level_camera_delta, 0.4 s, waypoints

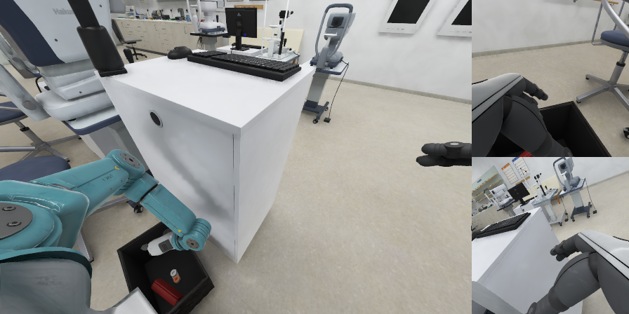R 210 118 91, -80 42 43, 52 14 84, 96, tips 15 -12 123, 21 106 124, 4 106 125. L -290 627 227, -46 72 52, 75 -1 67, 71, tips 15 12 123, 15 -106 124, 7 -43 74. Camera 1071, 0 69 73, 100 0 0

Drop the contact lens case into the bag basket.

done
